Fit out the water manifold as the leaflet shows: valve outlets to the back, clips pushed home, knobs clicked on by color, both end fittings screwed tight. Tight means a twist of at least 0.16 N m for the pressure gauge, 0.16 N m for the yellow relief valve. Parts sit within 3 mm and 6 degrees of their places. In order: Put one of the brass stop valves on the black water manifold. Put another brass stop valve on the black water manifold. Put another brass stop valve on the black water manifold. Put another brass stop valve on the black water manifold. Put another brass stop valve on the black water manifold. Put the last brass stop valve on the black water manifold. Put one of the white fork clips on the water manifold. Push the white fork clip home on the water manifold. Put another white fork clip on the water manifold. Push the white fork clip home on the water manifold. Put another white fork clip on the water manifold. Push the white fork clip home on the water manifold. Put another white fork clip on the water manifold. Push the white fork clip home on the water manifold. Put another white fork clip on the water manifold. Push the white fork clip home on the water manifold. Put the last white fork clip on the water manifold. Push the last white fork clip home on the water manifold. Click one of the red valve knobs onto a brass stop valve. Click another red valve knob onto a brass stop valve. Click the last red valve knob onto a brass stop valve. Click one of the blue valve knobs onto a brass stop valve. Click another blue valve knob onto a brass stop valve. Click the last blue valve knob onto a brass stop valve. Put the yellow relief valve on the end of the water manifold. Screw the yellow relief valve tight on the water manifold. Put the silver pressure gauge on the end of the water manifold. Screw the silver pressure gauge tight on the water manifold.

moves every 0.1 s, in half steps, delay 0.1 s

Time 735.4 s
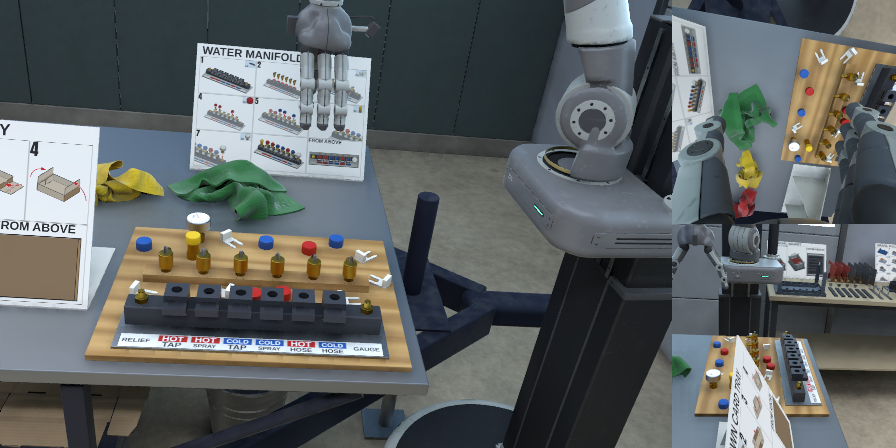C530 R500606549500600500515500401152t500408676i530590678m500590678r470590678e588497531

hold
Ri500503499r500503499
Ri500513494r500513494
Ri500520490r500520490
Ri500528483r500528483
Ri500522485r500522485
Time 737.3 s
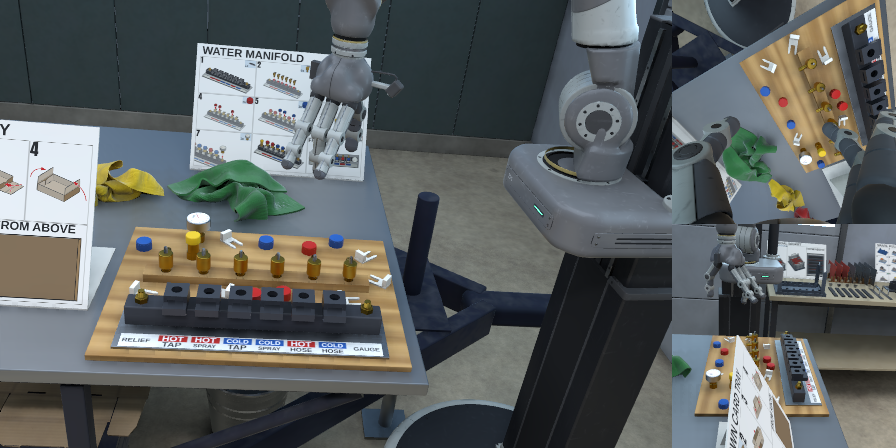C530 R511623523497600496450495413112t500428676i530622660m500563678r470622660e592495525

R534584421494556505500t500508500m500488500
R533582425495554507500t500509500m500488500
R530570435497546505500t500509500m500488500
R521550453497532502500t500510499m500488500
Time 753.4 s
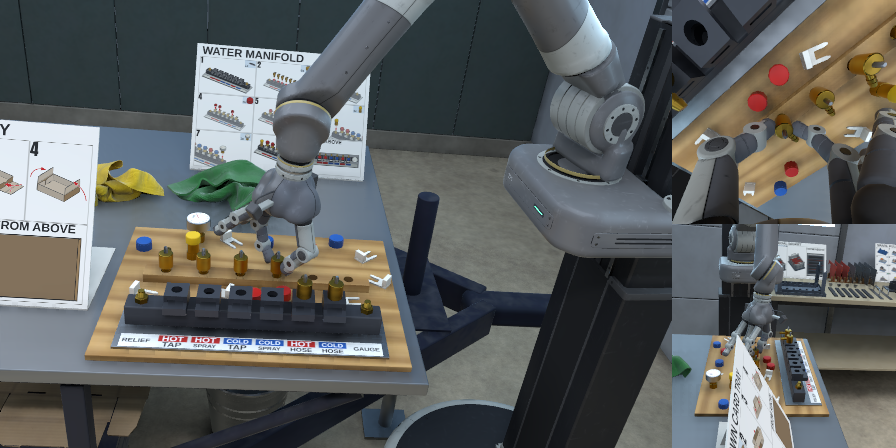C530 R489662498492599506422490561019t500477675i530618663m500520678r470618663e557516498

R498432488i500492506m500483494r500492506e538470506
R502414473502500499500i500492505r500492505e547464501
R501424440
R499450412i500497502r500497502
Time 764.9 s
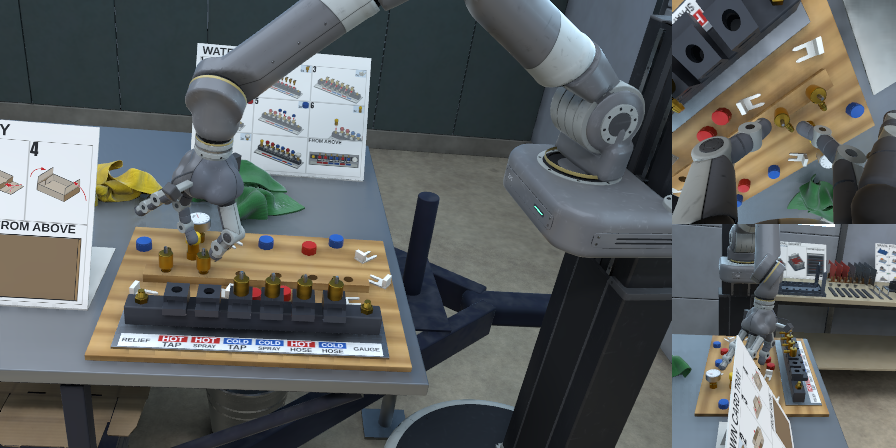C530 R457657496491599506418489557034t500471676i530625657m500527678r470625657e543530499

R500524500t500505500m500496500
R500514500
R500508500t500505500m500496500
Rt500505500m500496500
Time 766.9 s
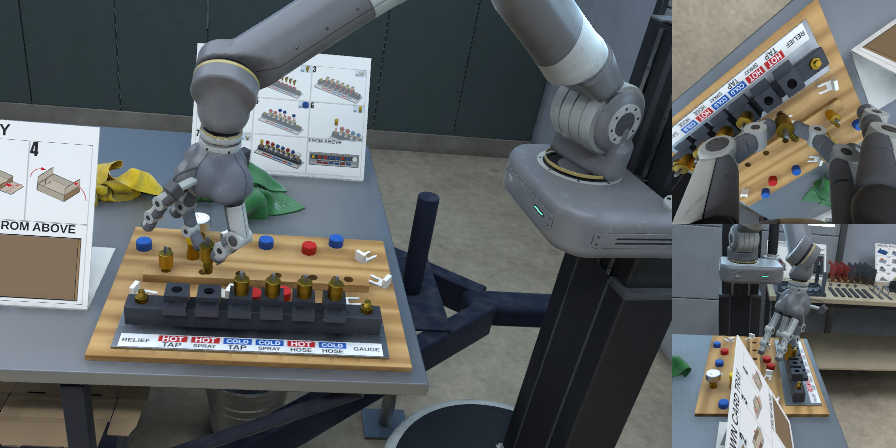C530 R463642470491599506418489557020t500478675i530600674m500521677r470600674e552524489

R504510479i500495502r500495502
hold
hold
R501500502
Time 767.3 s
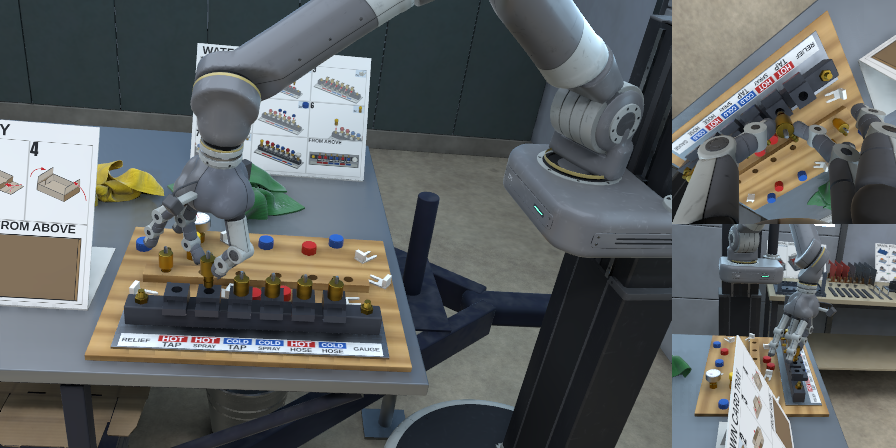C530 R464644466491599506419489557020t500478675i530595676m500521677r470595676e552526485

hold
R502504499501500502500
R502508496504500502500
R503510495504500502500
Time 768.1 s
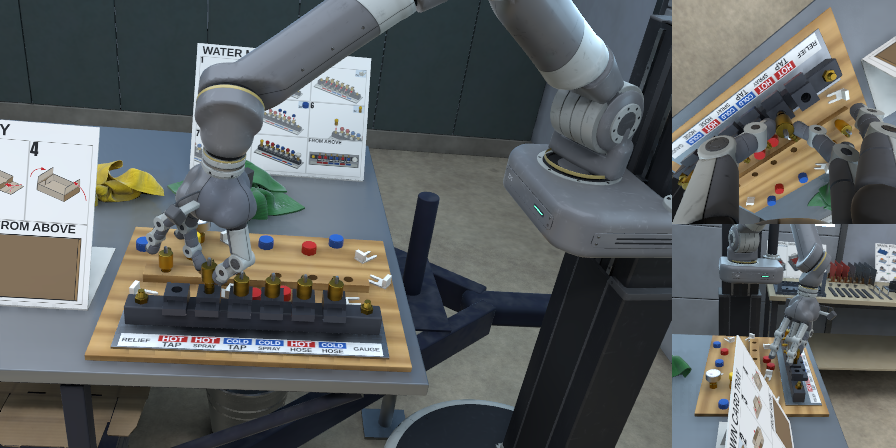C530 R464647465490599508419487557020t500478675i530595676m500521677r470595676e552527483

R502510499
R500510500
R500512500
R500512500
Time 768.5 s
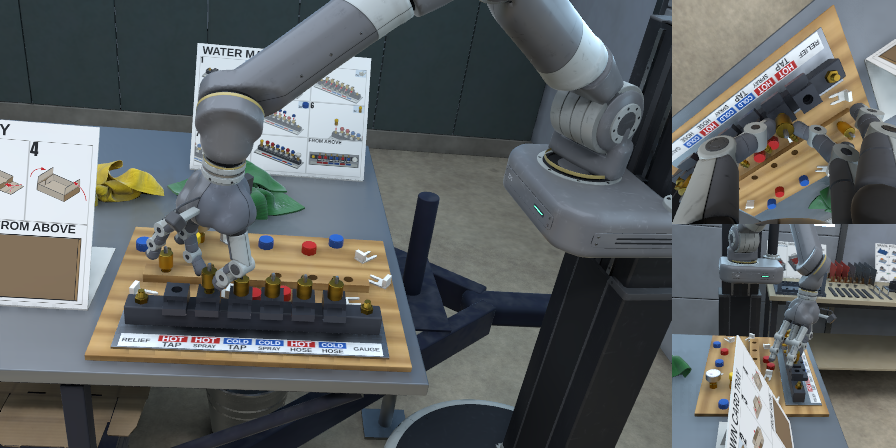C530 R464650465490599508419487557020t500478675i530595676m500521677r470595676e551528483

R500510500
R500508500t500508497m500488496
R500506500t500502499m500496499
R500504500t500499500m500501500
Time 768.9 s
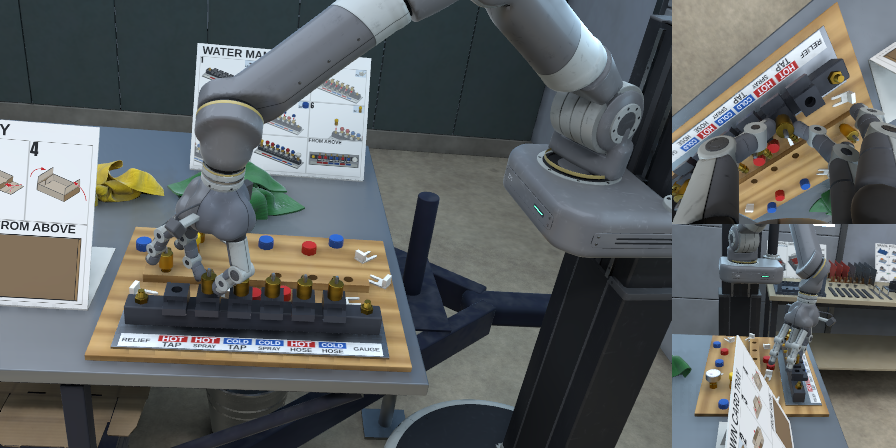C530 R464652465490599508419487557020t500478675i530595676m500521677r470595676e551529483

Rt500498500m500502500
Rt500497500m500503500
hold
hold
R501484502t500498500i500513493r500513493
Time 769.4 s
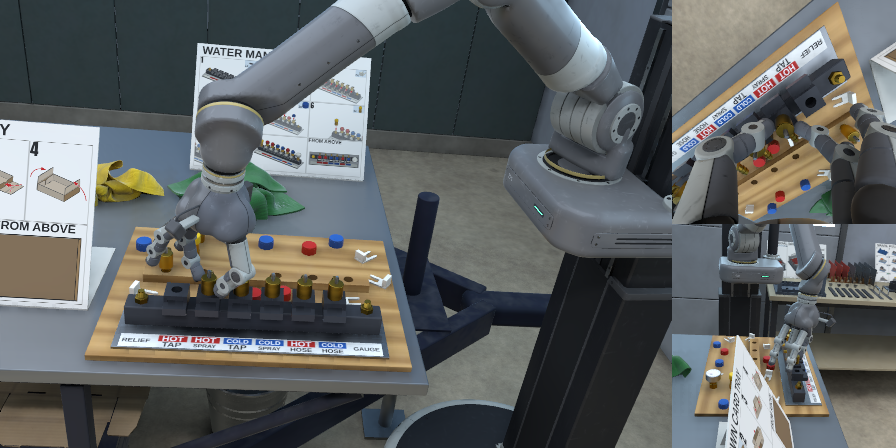C530 R464652465490599508419487557027t500475676i530595676m500524678r470595676e550529483

R501468504t500496500i500520489m500503500r500520489
R504456517
R503456536i500514490r500514490
R495472561499502498500i500512491r500512491
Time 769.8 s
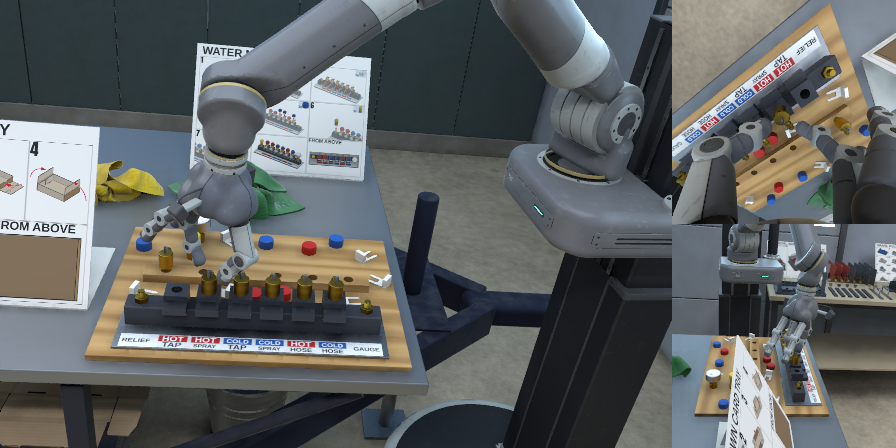C530 R465645468490599508419487557032t500471676i530613666m500527678r470613666e553526484

R484492582499504498500
R463500586499504498500i500506495r500506495
R440502579498504497500
R421518568498504497500
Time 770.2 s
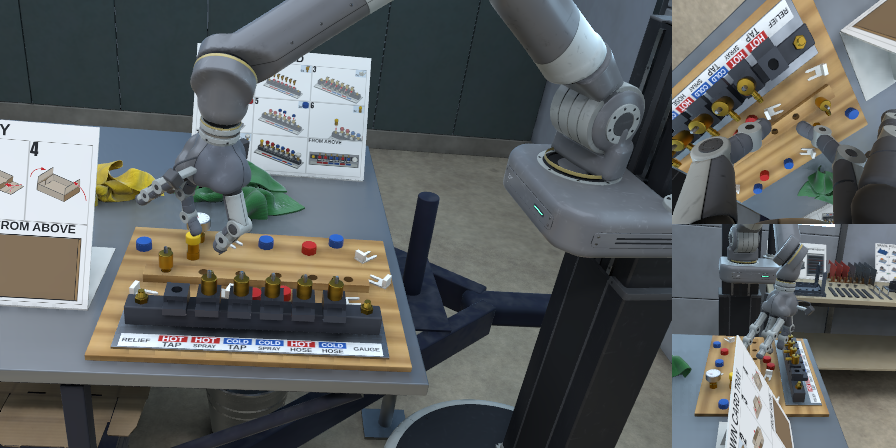C530 R459643485491599507420488559034t500470676i530623658m500527678r470623658e551524492

R411536556497504500500i500501499r500501499
R426542536
R451536519
R478520507
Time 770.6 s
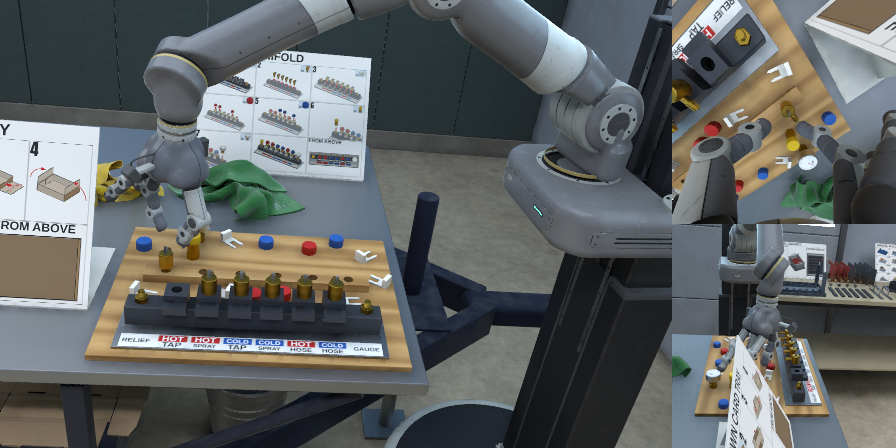C530 R442650495493600506421491561034t500471676i530624657m500527678r470624657e538538498

R493506501
hold
hold
R500508500500502500500
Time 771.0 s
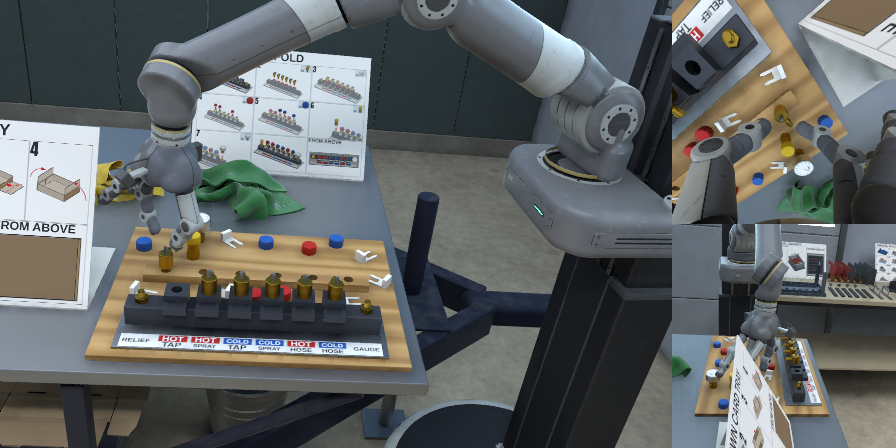C530 R440652495492599506421490561034t500471676i530624657m500527678r470624657e536542499

R500518500
R500534500
R500544500501500502500
R500538500
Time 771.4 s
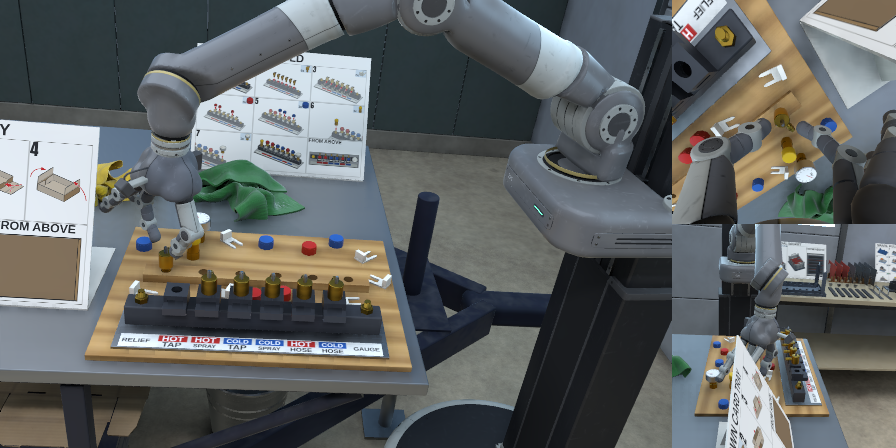C530 R440657496492599506422490561034t500470676i530624657m500527678r470624657e535544498

R500524500t500504500m500497500
R500512500m500496500
R500506500t500504500m500496500
Rt500504500m500496500
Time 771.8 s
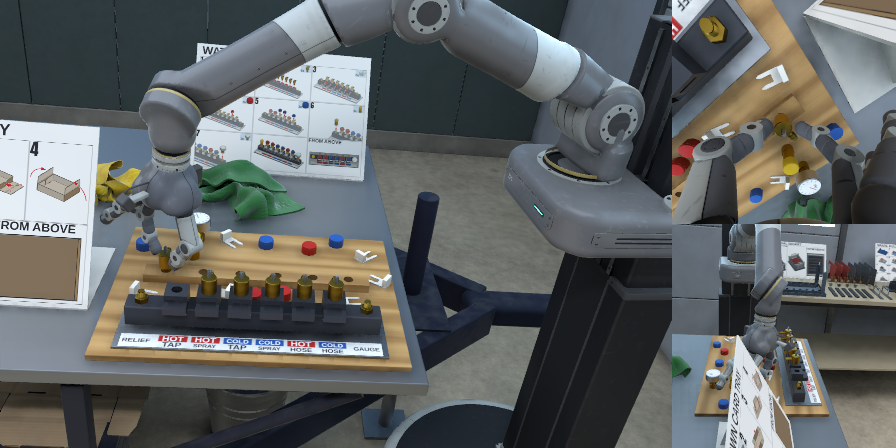C530 R440662496491599507422489561028t500473676i530624657m500525678r470624657e533547498

Rt500504500m500496500
R500500500t500504500m500496500
Rt500499500m500500501
Rt500503499i500498502m500494498r500498502
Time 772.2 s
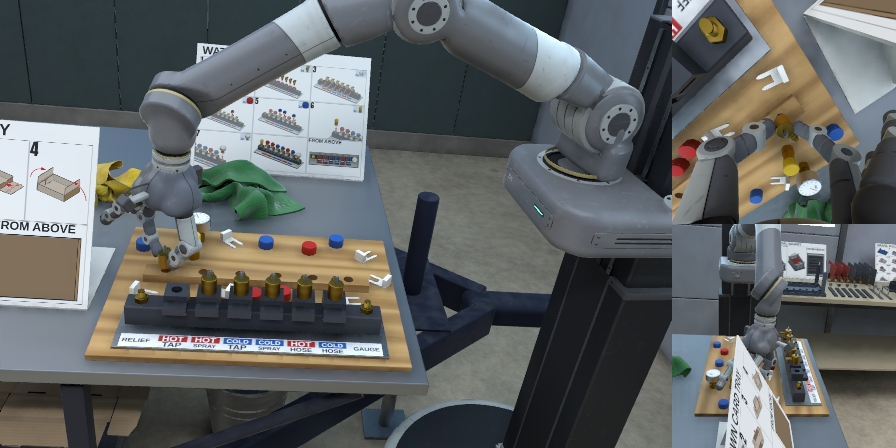C530 R440662495491599507422489561022t500476676i530624657m500522678r470624657e533547498

Rt500507497i500494505m500487495r500494505
R500498500t500511496i500493506m500483493r500493506
R500486500i500492506r500492506
R500468500t500511496i500492506r500492506
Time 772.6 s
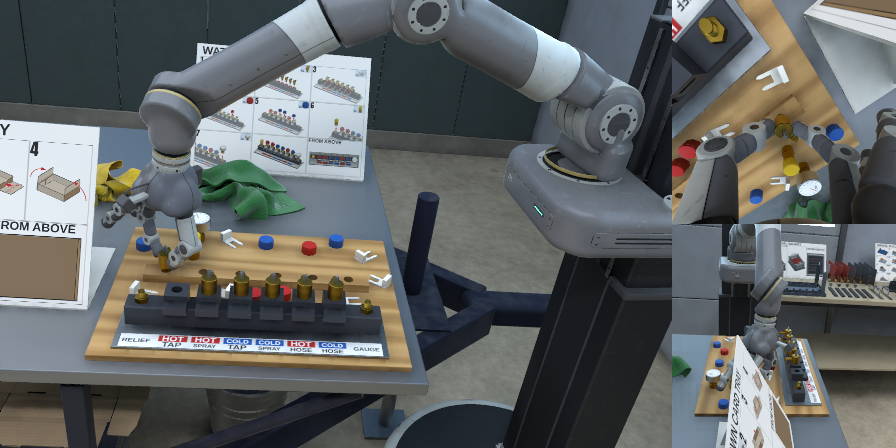C530 R440662495491599507422489561020t500477675i530619662m500520677r470619662e533547498

R503442498500504500500i500492506r500492506
R505424491498510501500i500492505r500492505e518462501
R511424468495518504500i500492505r500492505e526456494
R522442447494524505500i500492505r500492505
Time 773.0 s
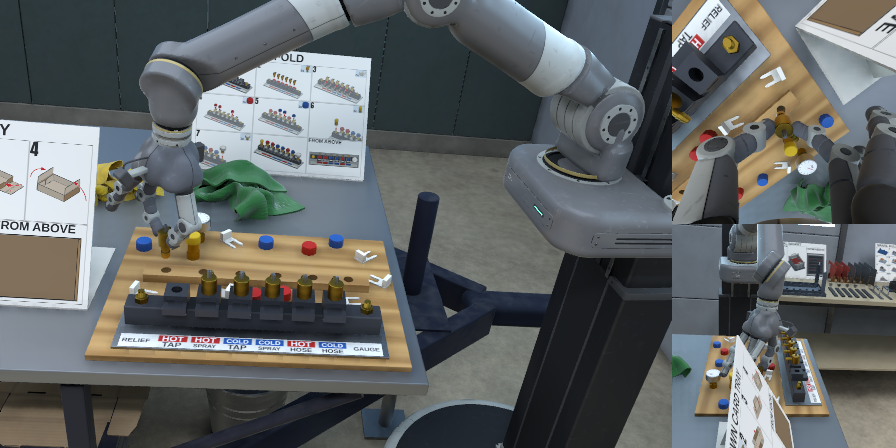C530 R441649494490599506425489566019t500477675i530609669m500520677r470609669e536541498

R530468422494518505500i500492505r500492505
R532488408495504504500i500492504r500492504
R532498408500488500500
R528500419506480495500i500495502r500495502
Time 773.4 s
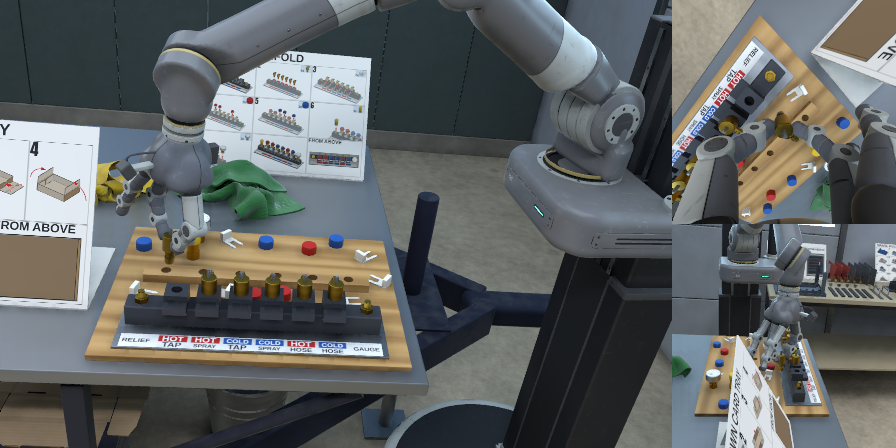C530 R447643476488599503431489572019t500477675i530599674m500520677r470599674e543533492

R521504443507480492500i500496502r500496502
R511510466507484492500
R504506486505492496500
R502502496
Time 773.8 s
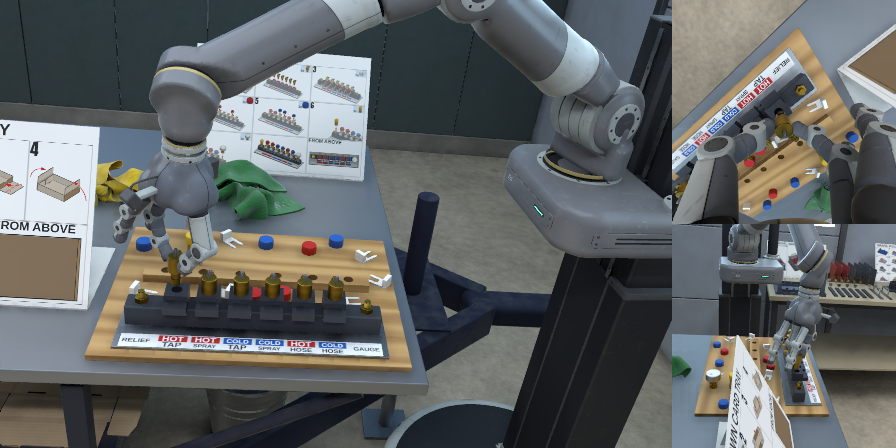C530 R451644465492599507422489562019t500477675i530595676m500520677r470595676e544535485

hold
hold
hold
R500504500502498499500
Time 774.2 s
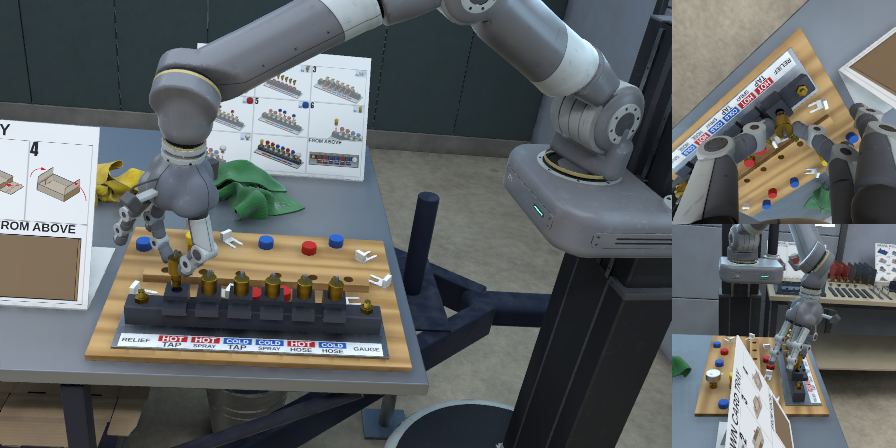C530 R451644465492599507422489562019t500477675i530594676m500520677r470594676e544536485

R502508499
R500510497
R500510500
R500510500
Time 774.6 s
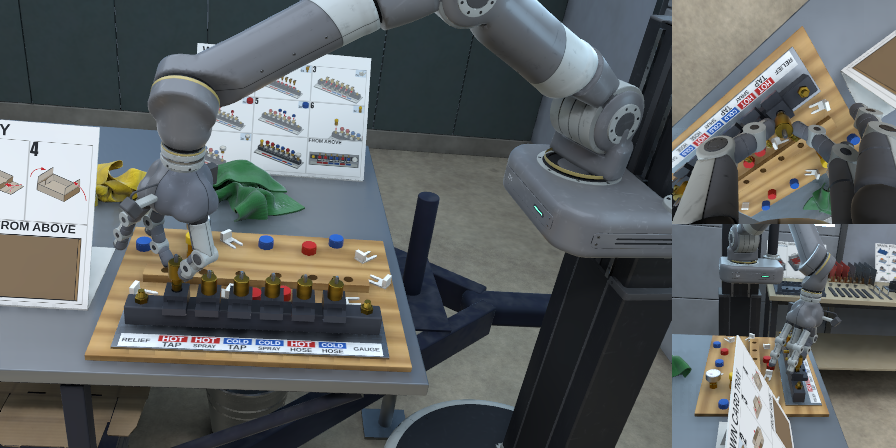C530 R451646465492599508421489561019t500477675i530594676m500520677r470594676e544537484

R500510500
R500510500
R501510502
R501510502
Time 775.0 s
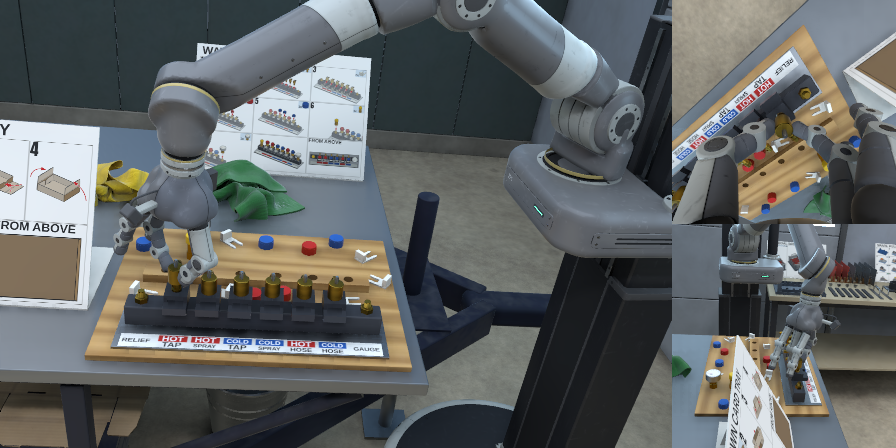C530 R451649465492599508421489561019t500477675i530594676m500520677r470594676e543538484

R500512500
R500512500
R500510500
R500508500t500506499m500492498
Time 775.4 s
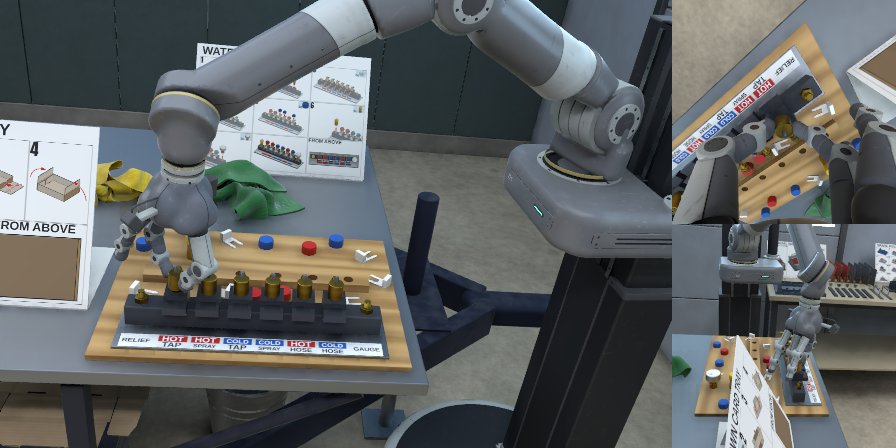C530 R451651465492599508421489561019t500477675i530594676m500520677r470594676e543539484

R502506499t500499500m500499500
Rt500498500m500501500
Rt500497500m500502500
R500502500
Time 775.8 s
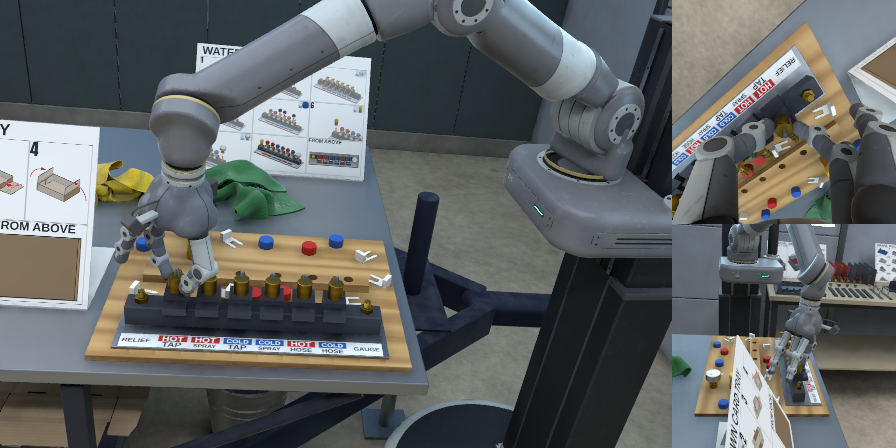C530 R451652465492599507421489561023t500475675i530594676m500521678r470594677e542540483

hold
hold
R501484502
R501466502t500499500m500502500
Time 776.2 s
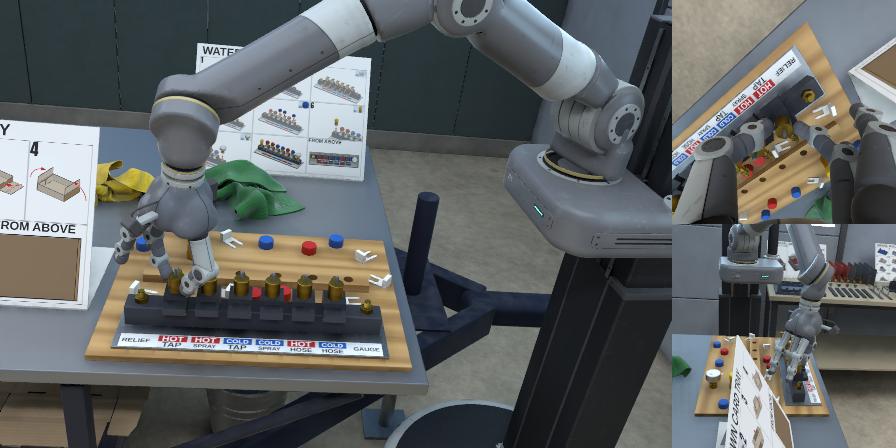C530 R451652465492599508421489561025t500474675i530594676m500522678r470594677e542540483

R509444508i500504498m500503500r500504498
R522434518t500498500i500516491m500503500r500516491
R547444537502504499500t500498500i500520489m500503500r500523487
R571468553500506497500i500520488r500520488
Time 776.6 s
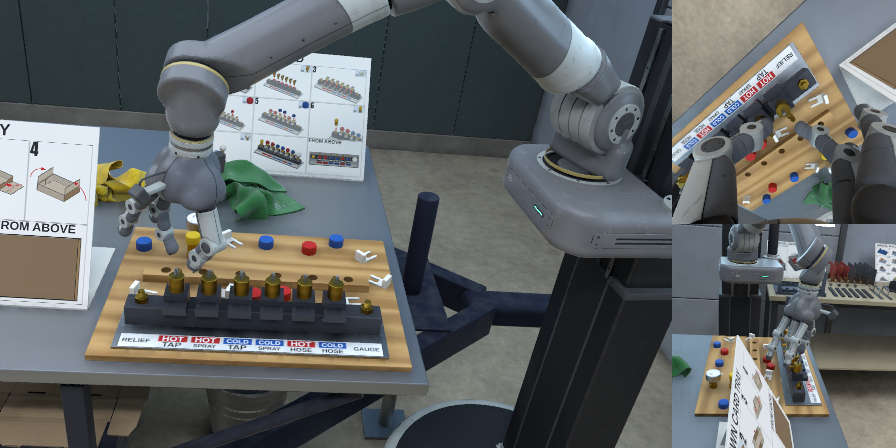C530 R455640467492599507422489561029t500473676i530603672m500525678r470603672e547533485

R585486565499504498500i500515489r500514489
R593496572499504498500i500510492r500507494
R597500573499506498500t500499500r500506495
R596500572500506497500i500503497
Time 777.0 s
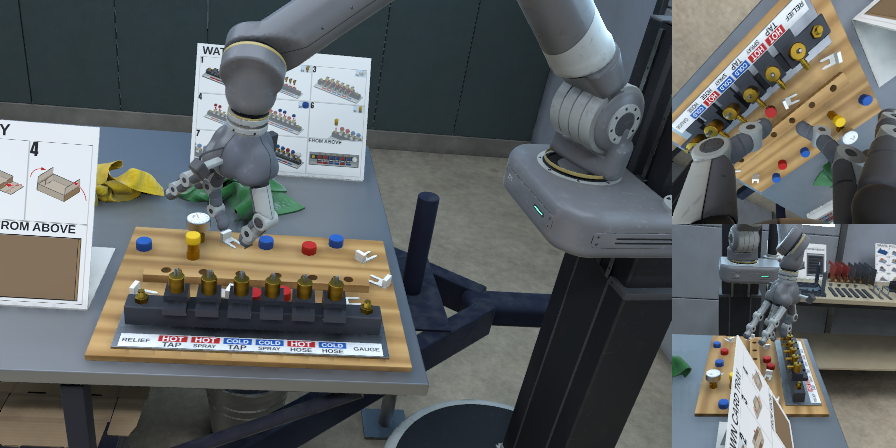C530 R474637482492599507424489564032t500471676i530622659m500527678r470622660e559516492

R596500575500506497500i500501499
R596500575499506496500i500501499
R597502573499506496500i500504496
R596512572500506497500i500503497r500500499
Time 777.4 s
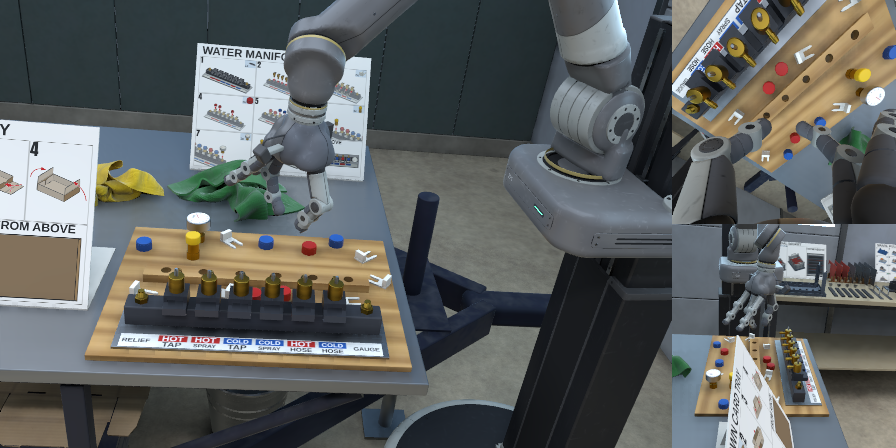C530 R495637498493600506427491568033t500471676i530622659m500527678r470624657e573505501

R594536573499506498500i500503497
R594560573499506498500i500504497r500501499
R588580568500506497500
R580588559500506497500i500502498
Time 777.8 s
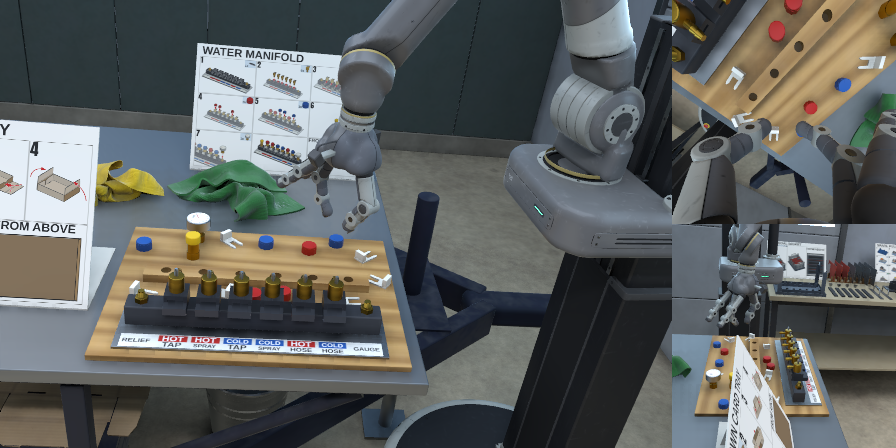C530 R516647514494600505430492571033t500471676i530624658m500527678r470625656e581499508

R559570542
R535544528500502500500
R516520513
R505504503
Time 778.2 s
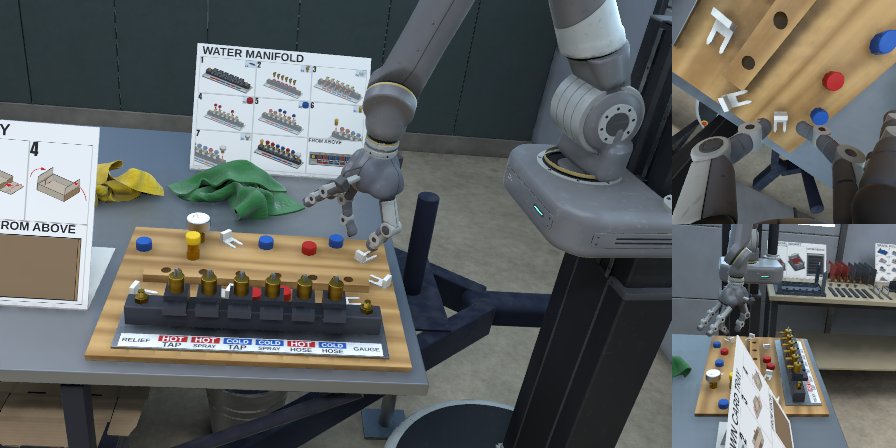C530 R528661523495600505431493572033t500471676i530625657m500527678r470625657e574502511

hold
hold
R499506498
R499516498
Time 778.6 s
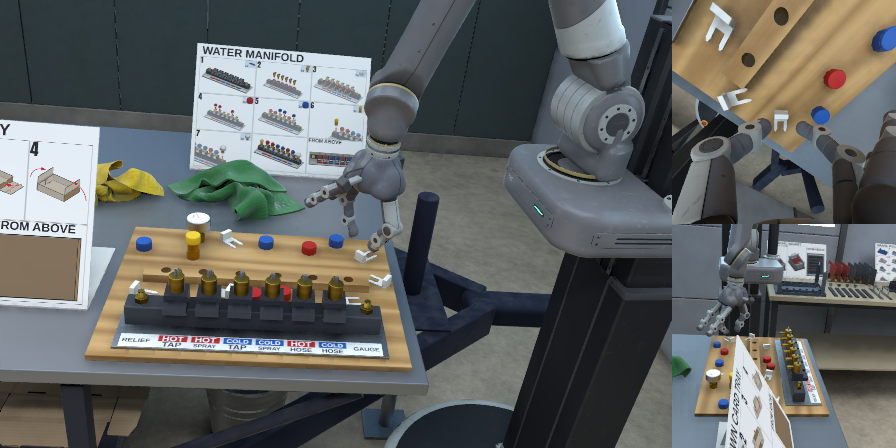C530 R528661523495600506432492573033t500471676i530625657m500527678r470625657e573503511

R499526498
R500532500
R500528500
R500518500t500504500m500497500
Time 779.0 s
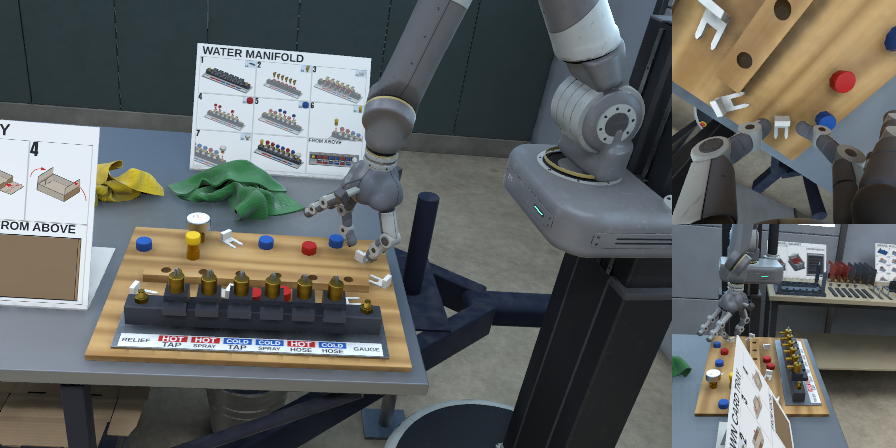C530 R528667523495600506432493573033t500471676i530625657m500527678r470625657e568506511

R500510500m500496500
R502506499t500504500
Rt500504500m500496500
R500500500t500504500m500496500
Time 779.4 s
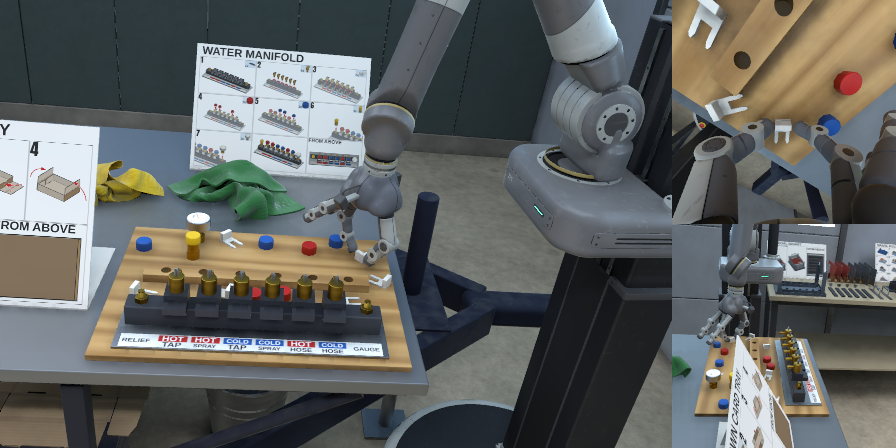C530 R528669523495600506432493573026t500474676i530625657m500523678r470625657e565507511

Rt500504500m500496500
Rt500504500m500496500
Rt500501499m500497499r500499501
Rt500504498i500495504m500492497r500495504
R500498500t500508497i500493506m500486495r500493506
R500484500t500509497i500493506m500487495r500493506
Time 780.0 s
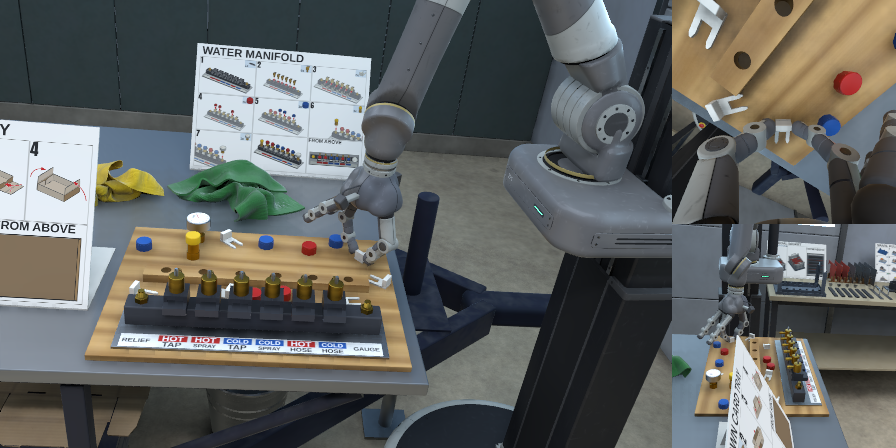C530 R528669523495600506432492573020t500477675i530624658m500520678r470624658e565507511

R498462497500498500500t500509497i500492506m500487495r500492506
R486430483500494500500i500492506r500492506
R470402465500488500500t500509497i500492506r500492506
R447386440502480499500i500492505r500492505
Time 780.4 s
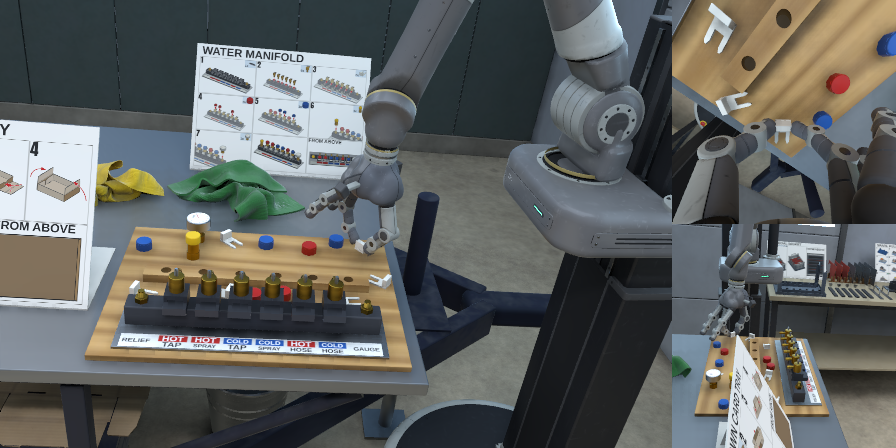C530 R526661521495600505430492571018t500478675i530614665m500519677r470614666e573503511

R429384418502472499500i500492505r500492505
R417406405502468499500i500492505r500493504
R414434402500468497500i500492505r500493504
R414466402500468497500
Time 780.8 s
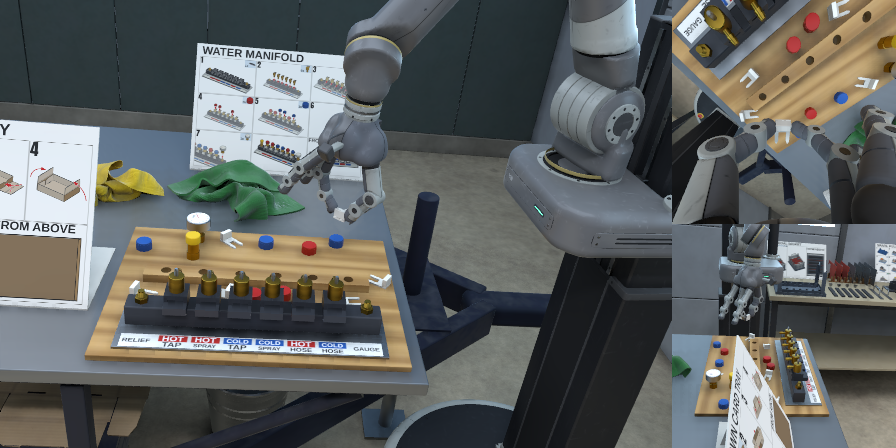C530 R512637505493600505418492556018t500478675i530605672m500519677r470605672e586497508

R414488402500466500500i500497501r500495502
R414500402498466501500
R414500402498468501500i500499500r500497501
R415502404498468501500i500497501r500496502
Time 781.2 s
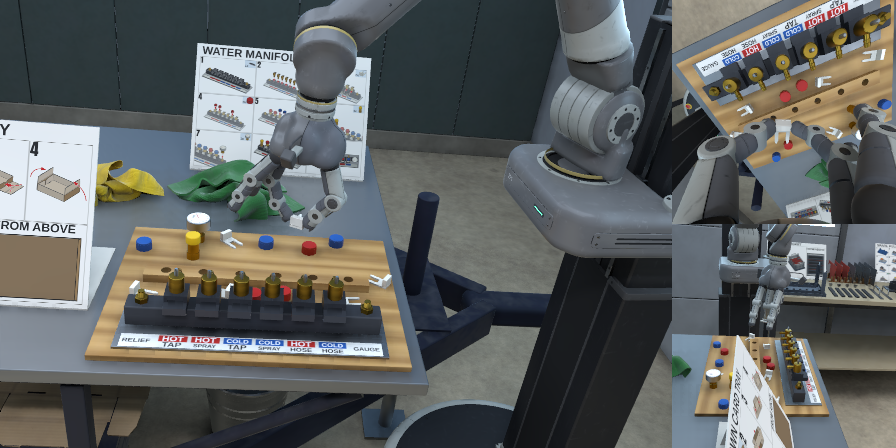C530 R494632483493600504406493534018t500478675i530599675m500519677r470598675e575504500

R417506402498466501500
R418524404498466501500i500496502
R420548410500470503500
R436578426500476503500
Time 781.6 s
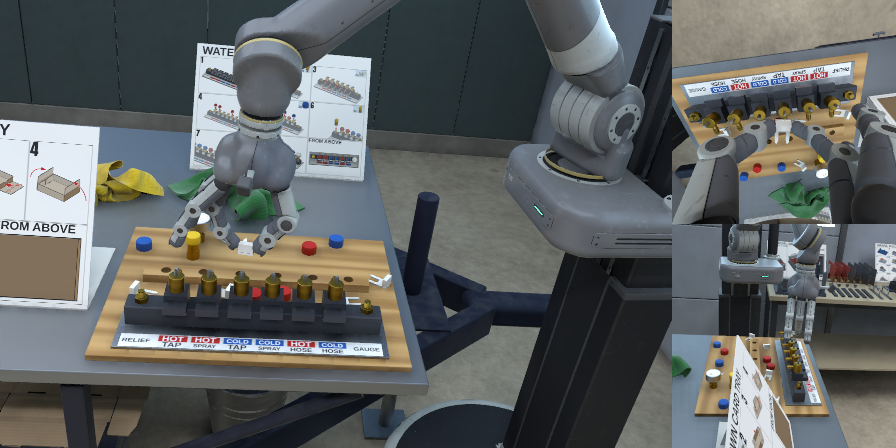C530 R475634462493600502401493509018t500478675i530596676m500519677r470595676e560516491

R454592445498482501500
R475576472498490501500
R489550493498496504500
R497522500
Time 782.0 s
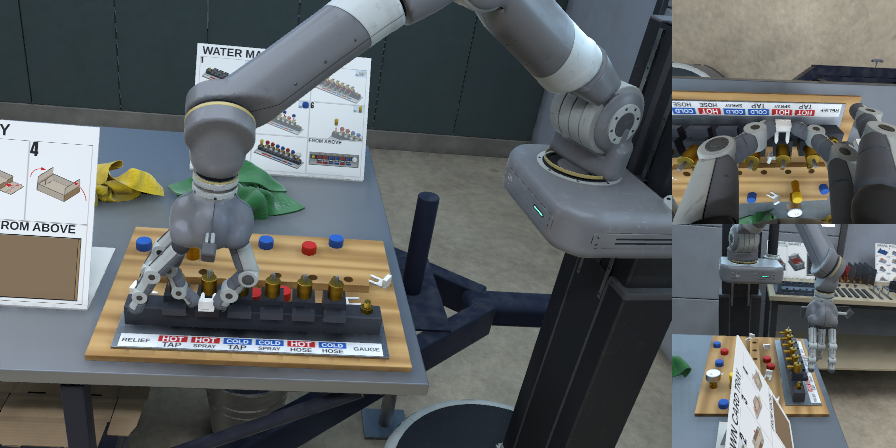C530 R465651449494600502400494495018t500478675i530594677m500519677r470594677e547533484

R501506502
hold
hold
R501502502
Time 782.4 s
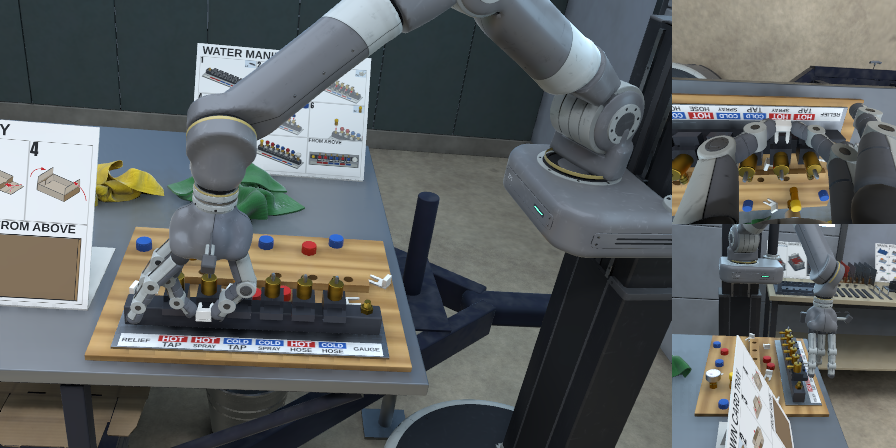C530 R464654449492600501400492495018t500478675i530594677m500519677r470594677e547534484

R502504506498496501500
R505506509498494504500
R505506509497496505500
R503504510
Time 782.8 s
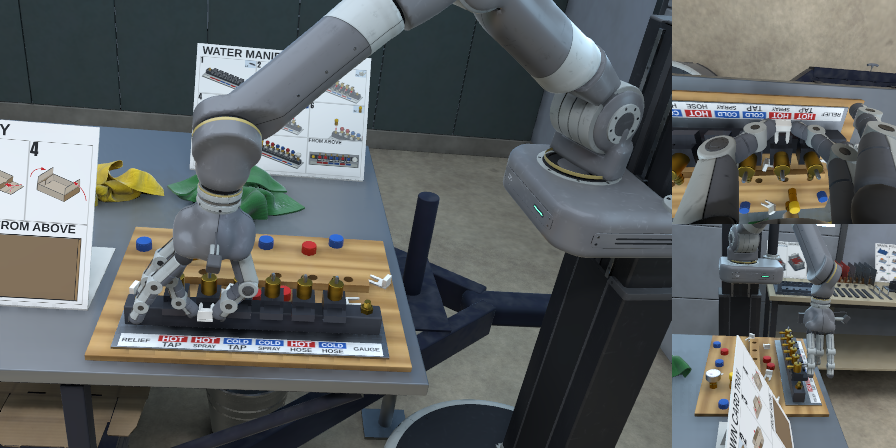C530 R465655450490600499401490492018t500478675i530594677m500519677r470594677e547532485

R499500511
R499500511
R499500511
R500500513
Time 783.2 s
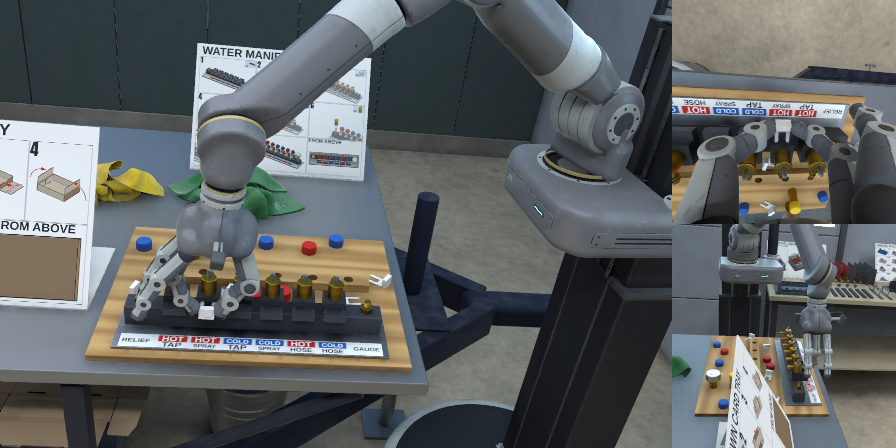C530 R465656453489599498401489492018t500478675i530594677m500519677r470594677e547531486

R500500513
R500500510
R499500506
R500500503
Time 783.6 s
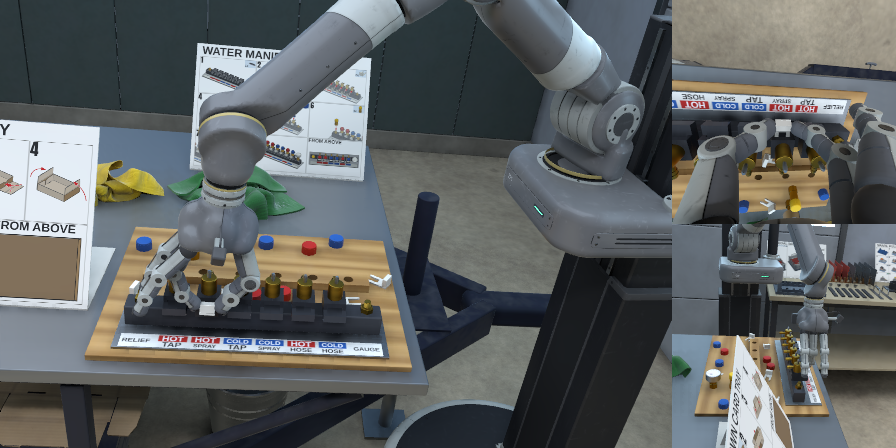C530 R465656455489599498401489492018t500478675i530594677m500519677r470594677e547530488

hold
hold
R500500503497498500500t500506498m500492497
R500500503493498501500t500501500m500499500
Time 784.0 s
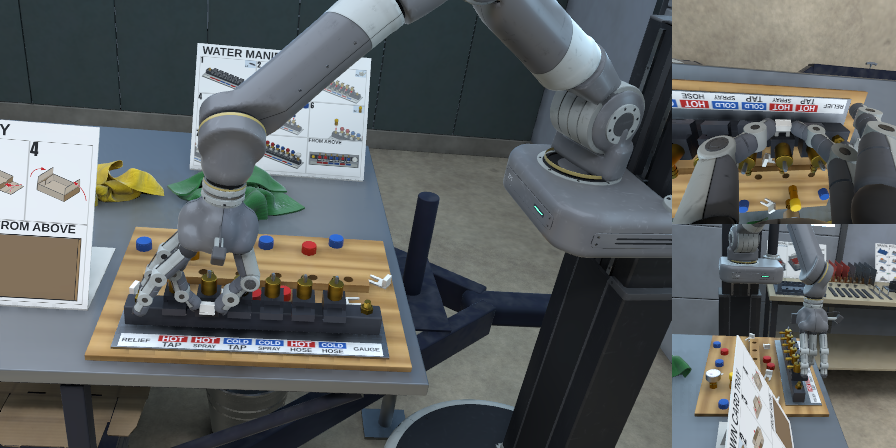C530 R465656455489599498401489492018t500478675i530594677m500519677r470594677e547530488

Rt500499500m500501500
R500496500497500500500t500497500m500502500
R500484497t500496500m500503500
R499470498
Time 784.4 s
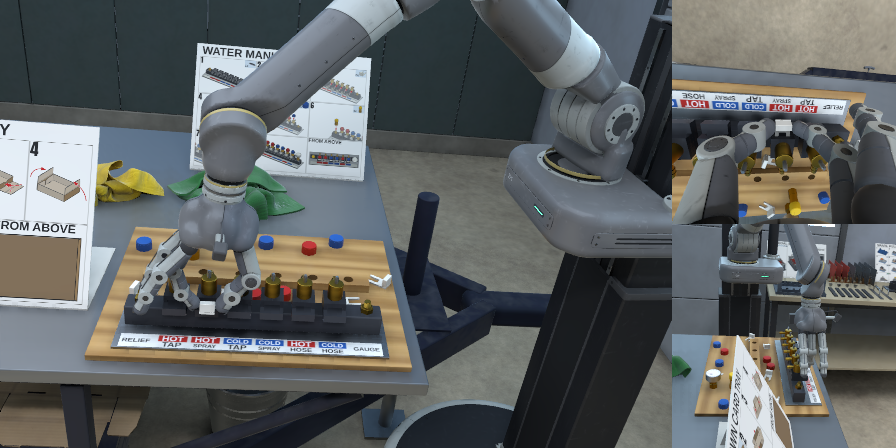C530 R465655455490599495401489491022t500476676i530594677m500521678r470594677e547530490

R495460494502494499500i500506497r500506497
R486462483502488496500i500517491m500502500r500517491
R474496467505478493500t500499500i500517491m500502500r500523486
R466532461509470493500i500516490r500521486
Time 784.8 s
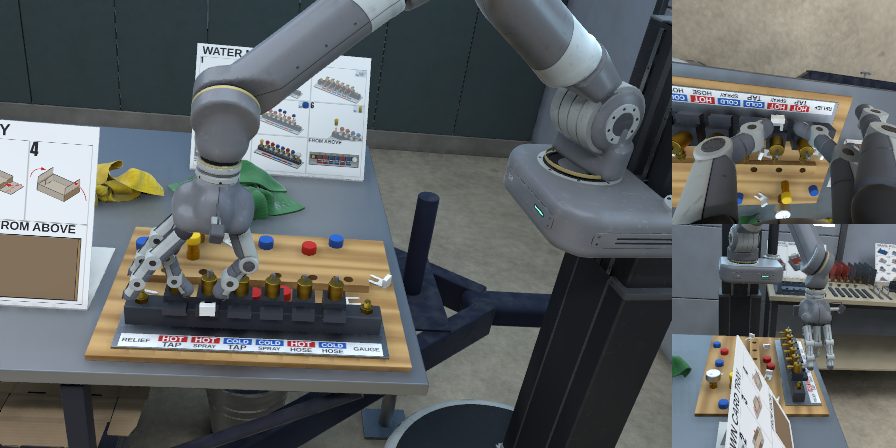C530 R463647453491599495402491485027t500473676i530605672m500524678r470605672e548528491

R473544470506478495500i500512491r500514490
R488536484503490498500i500510492r500508493
R499518496500496500500i500509492r500504496
Rr500503497
